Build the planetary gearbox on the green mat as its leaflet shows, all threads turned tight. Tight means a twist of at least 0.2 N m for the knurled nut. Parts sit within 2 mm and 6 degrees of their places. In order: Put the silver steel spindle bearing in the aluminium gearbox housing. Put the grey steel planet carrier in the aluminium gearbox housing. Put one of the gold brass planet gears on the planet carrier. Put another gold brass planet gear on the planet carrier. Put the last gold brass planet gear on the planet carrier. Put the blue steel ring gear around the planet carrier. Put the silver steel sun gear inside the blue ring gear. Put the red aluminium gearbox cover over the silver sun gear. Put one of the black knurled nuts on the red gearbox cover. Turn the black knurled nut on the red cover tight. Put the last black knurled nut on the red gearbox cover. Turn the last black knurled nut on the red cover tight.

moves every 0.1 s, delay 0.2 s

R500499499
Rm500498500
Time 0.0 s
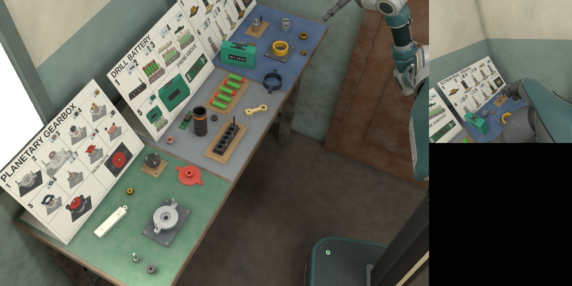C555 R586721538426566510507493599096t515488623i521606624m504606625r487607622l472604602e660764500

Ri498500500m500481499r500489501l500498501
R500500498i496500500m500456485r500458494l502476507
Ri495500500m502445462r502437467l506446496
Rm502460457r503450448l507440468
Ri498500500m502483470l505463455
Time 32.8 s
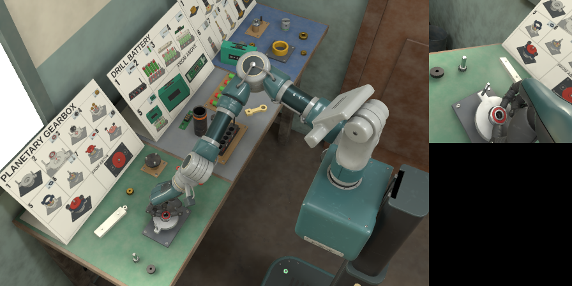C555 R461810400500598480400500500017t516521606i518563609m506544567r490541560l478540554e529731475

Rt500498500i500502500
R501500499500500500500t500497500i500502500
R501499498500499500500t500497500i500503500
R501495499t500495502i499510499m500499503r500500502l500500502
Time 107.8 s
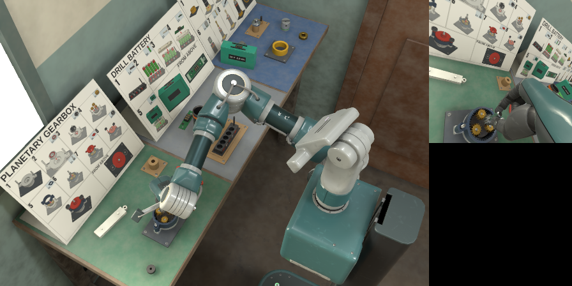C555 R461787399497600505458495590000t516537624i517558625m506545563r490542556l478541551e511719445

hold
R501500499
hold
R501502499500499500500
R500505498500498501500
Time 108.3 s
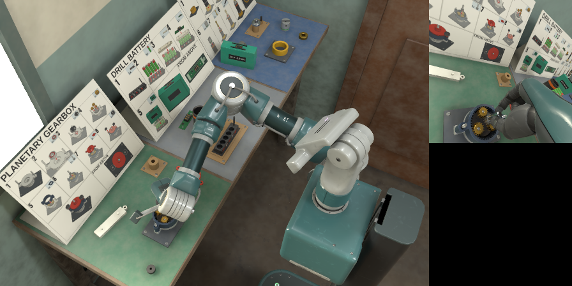C555 R461790400498600505461495592000t516538625i517558625m506545563r490543556l478542551e510720444

R500507498500498502500
R500507498
R501504499
R501502499
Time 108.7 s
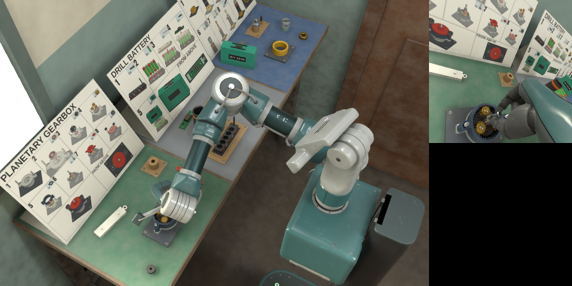C555 R461792399496600504459495591000t516538625i517558625m506545563r490543556l478542551e510721444

hold
hold
R500499499500499500500
R500497499500498500500
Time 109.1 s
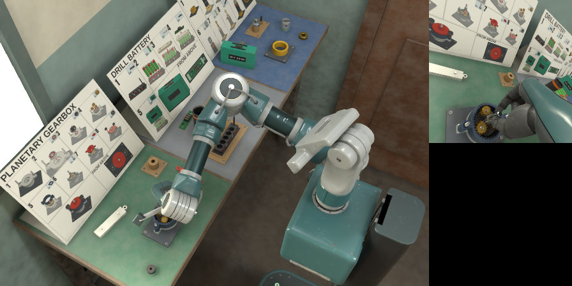C555 R461793399496600504459494591000t516538624i517558625m506545563r490543556l478542551e510721444

R501498499500497500500
R501499499500496500500
R501500499500495500500
R501500499500495500500
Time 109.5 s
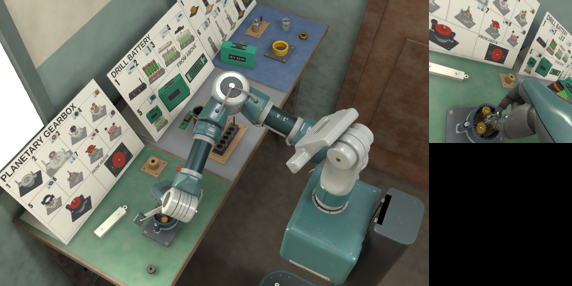C555 R461792399496600504456495590000t516538625i517558625m506545563r490543556l478542551e510721445

R500502499
R500504499
hold
hold
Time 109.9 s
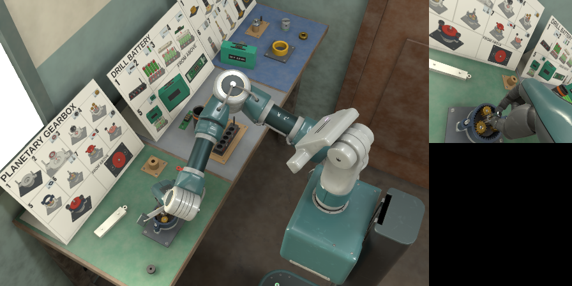C555 R461793399496600504451495587000t516538625i517558625m506545563r490543556l478542551e511720446

R501500499500501499500
R501498499500503499500
R501498499500505500500
R501499499500506500500
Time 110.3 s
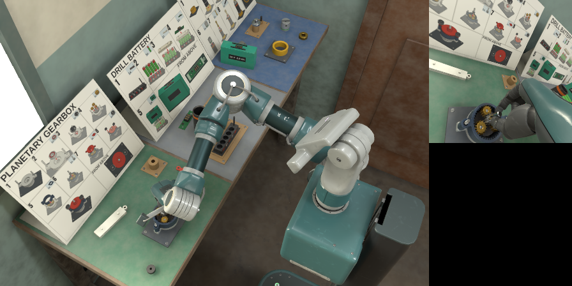C555 R461793399496600504452495588000t516538625i517558625m506545563r490543556l478542551e511720446

R501499498500506500500
R500499498500506500500
R500500499500507500500
R501500499500506500500
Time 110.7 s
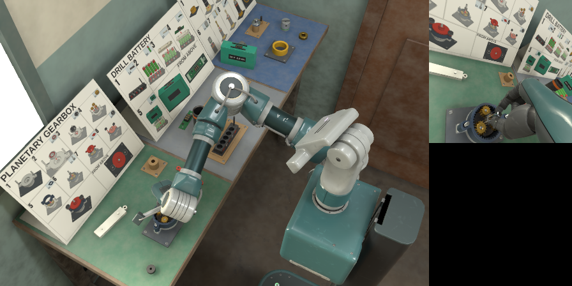C555 R461792399497600504460495591000t516537625i517558625m506545563r490543556l478542551e510721445

R501502499500504500500
R501504499
hold
hold
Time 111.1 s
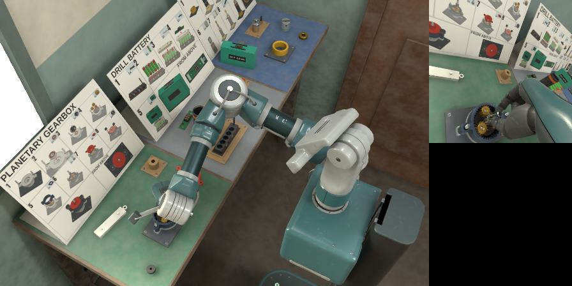C555 R461793399497600504466495594000t516537625i517558625m506545563r490543556l478542551e509722443

hold
R500500499500499500500
R500498499501497500500
R500498500501495500500
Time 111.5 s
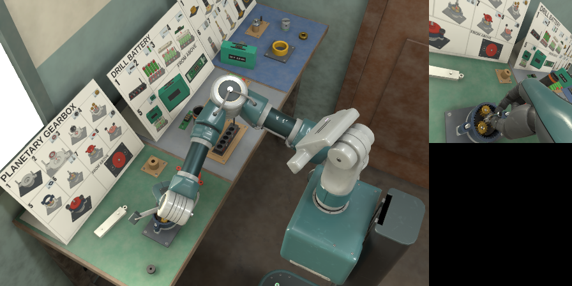C555 R461793399497600504467495594000t516537625i517557625m506545563r490543556l478542551e509722443

R501498499500494500500
R501499499500494500500
R501499499500494500500
R500499499500494500500
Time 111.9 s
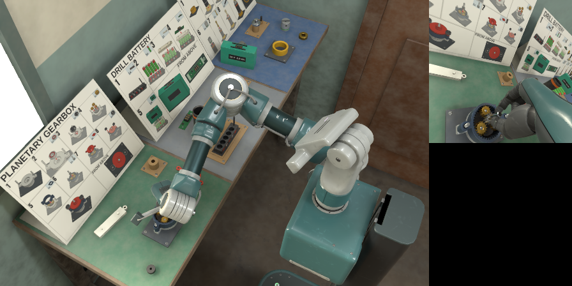C555 R461792399497600504460495591000t516537625i517557625m506545563r490543556l478542551e510721444

R500499499500494500500
R501500499500494500500
R501500499500494501500
R501499499500494501500
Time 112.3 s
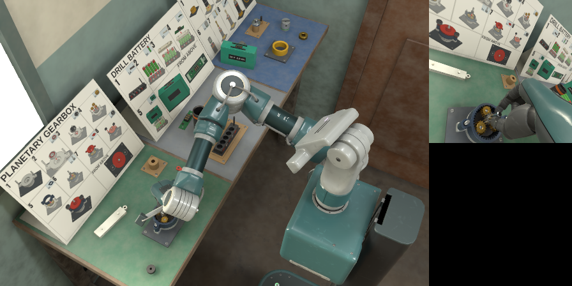C555 R461792399497600504452495587000t516537625i517557625m506545563r490543556l478542551e511720446

R501500499500494500500
R500502499500496500500
R500504499500498500500
hold
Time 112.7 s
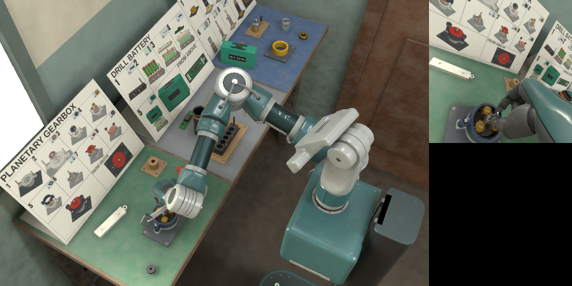C555 R461792399496600503444495583000t516537625i517557625m506545563r490543556l478542551e512720448

R501503499
hold
hold
R501499498500502500500
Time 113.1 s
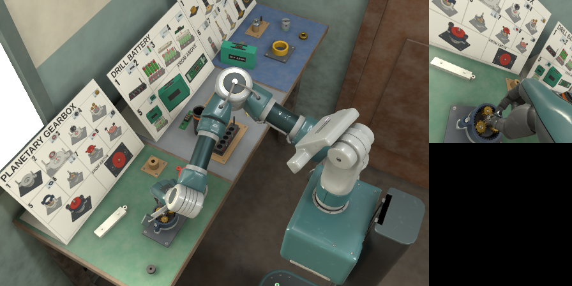C555 R461793400495600503444495582000t516538624i517558625m506545563r490543556l478542551e512720448

R501497498500503500500
R501498498500504499500
R501499498500506500500
R501499499500506500500
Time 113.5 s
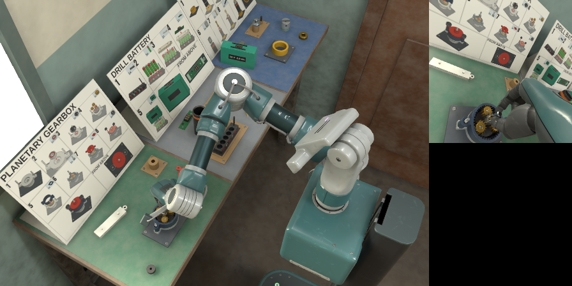C555 R461792399496600503446495584000t516537625i517558625m506545563r490543556l478542551e512720448

R501499499501506500500
R500499499500506500500
R500500498500506500500
R501500499500506500500
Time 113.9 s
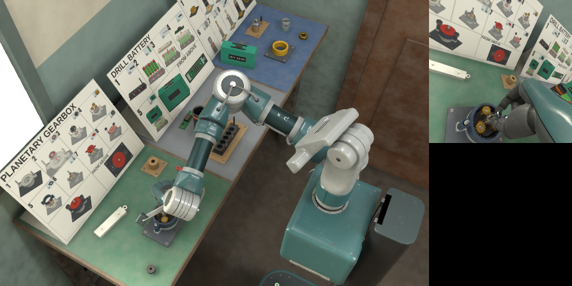C555 R461792399496600504454495588000t516537625i517558625m506545563r490543556l478542551e511720446

R501500498500506500500
R500499499500506500500
R500500499500506500500
R501500499500506500500
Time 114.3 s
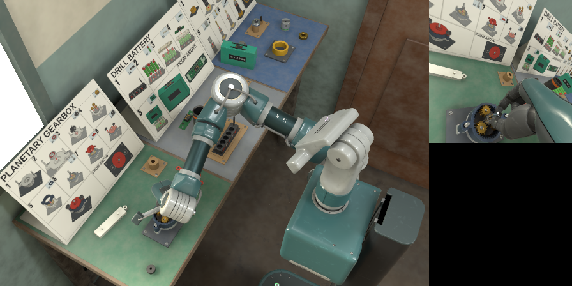C555 R461792399497600504462495592000t516537625i517558625m506545563r490543556l478542551e510721444

R501500499501506500500
R501499498501506500500
R501500498500506500500e498496494
R501502499e499493494
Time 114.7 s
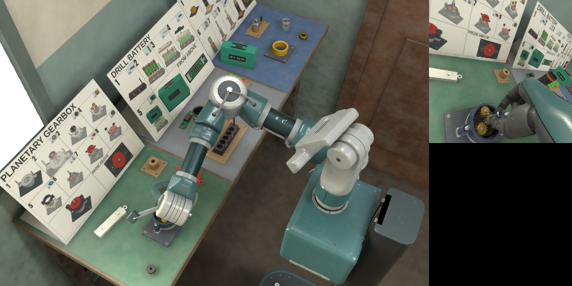C555 R461792399497600505469495595000t516537625i517558625m506545563r490543556l478542551e509722442

R500504499500502500500e499494494
R500503499
hold
hold
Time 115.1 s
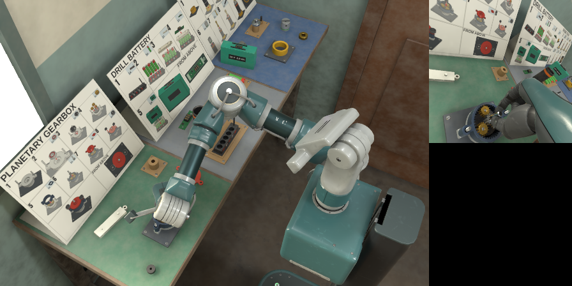C555 R461793399497600505475495597000t516538624i517558625m506545563r490543556l478542551e508719440

R501500499500498500500
R501498499500497500500
R501498499500495500500
R501498499500494500500
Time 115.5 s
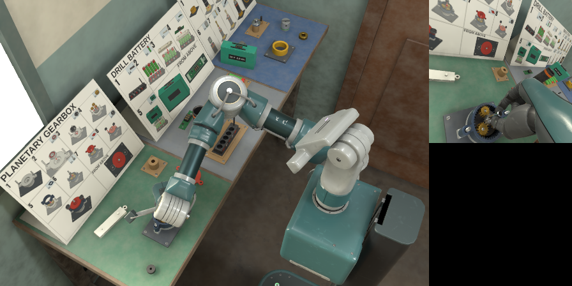C555 R461793399497600505474495596000t516538625i517558625m506545563r490543556l478542551e508719440

R501499499500494500500
R501499499500494500500
R501499499500494500500
R501499499500494500500
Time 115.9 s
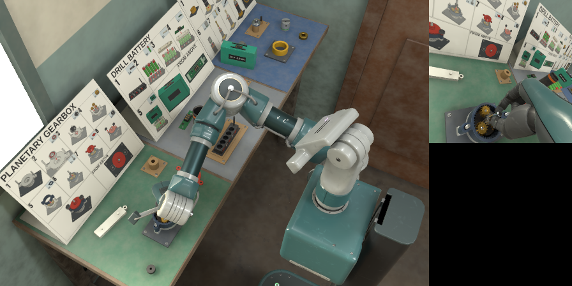C555 R461792399497600504466495594000t516537625i517558625m506545563r490543556l478542551e509718441

R501500499500494500500
R500500499500494500500
R500500499500494500500
R501499500501494500500
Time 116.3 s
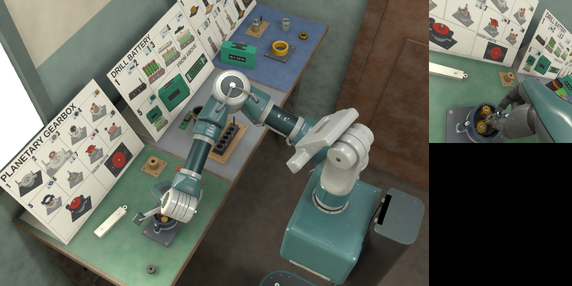C555 R461792399497600504459495591000t516537625i517558625m506545563r490543556l478542551e510717443

R501499500501494500500
R501500499500494500500
R501500499500494500500
R501499499500494500500
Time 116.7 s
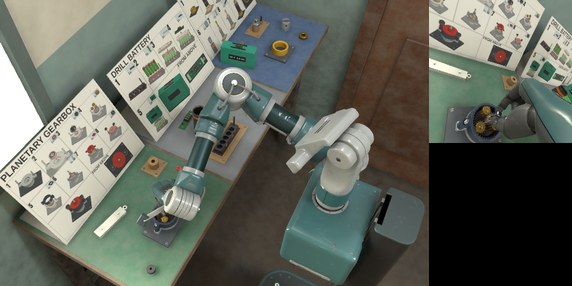C555 R461792399496600504450495586000t516537625i517558625m506545563r490543556l478542551e512716445

R500499499500494500500
R500500499500494501500
R501500499500494500500
R501500499500495500500
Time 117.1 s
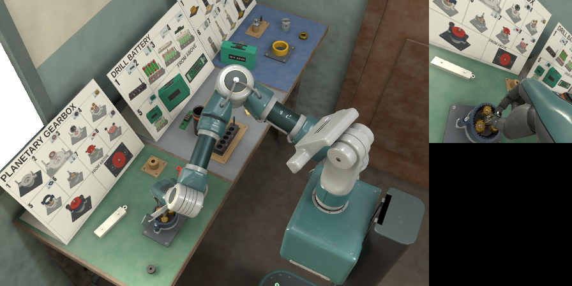C555 R461792400496600503442495581000t516537625i517558625m506545563r490543556l478542551e513716447

R500501499500497500500
R500503498500498500500
R501503498
hold
